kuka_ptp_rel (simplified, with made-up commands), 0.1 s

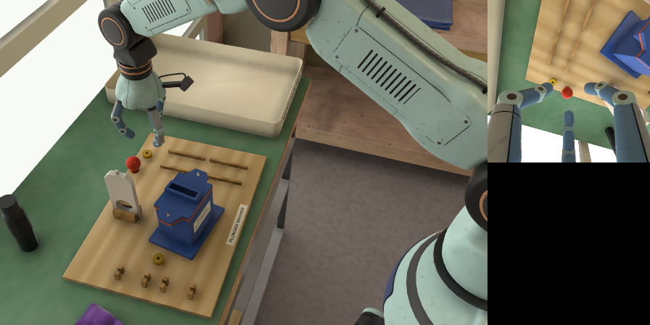R joints -5 51 64 -1 57 -99, 618 57 129, -1 0 -100, -25 97 0, 56, tips 0 -36 147, 31 18 147, -31 18 147. Torso joints 271. Base. Camera 4 525 814, 42 -55 -72, -79 -62 1

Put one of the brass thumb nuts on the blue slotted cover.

PTP_REL {A1 0.54, A2 3.74, A3 -5.12, A4 0.06, A5 1.43, A6 -1.08}
GRIP(56.4)
